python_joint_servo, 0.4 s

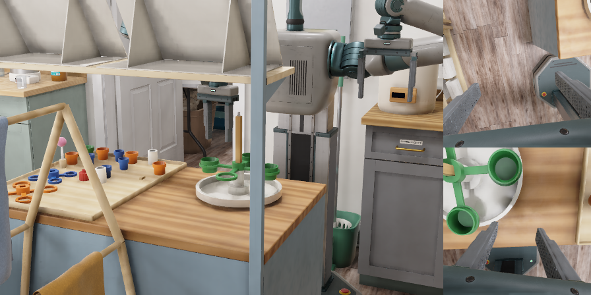R joints 111 30 -108 120 -78 74 96, 499 -100 148, 1 1 -100, -18 -98 -1, 65. L joints 123 72 -93 122 -66 108 -126, 427 400 304, 0 0 -100, 0 -100 0, 128. Torso joints 725. Base. Camera 2226 708 618, -88 -41 -26, -42 91 0
right.servo_j([1.934, 0.526, -1.886, 2.096, -1.367, 1.296, 1.673])
right.gripper.move(0.065)
left.servo_j([2.144, 1.251, -1.630, 2.123, -1.151, 1.880, -2.208])
left.gripper.move(0.128)
torso.move(0.725)
base.move(0.000, 0.000, 0.000)

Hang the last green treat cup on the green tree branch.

right.servo_j([1.961, 0.821, -1.945, 2.186, -1.403, 1.346, 1.549])
left.servo_j([2.142, 1.252, -1.631, 2.123, -1.154, 1.879, -2.209])
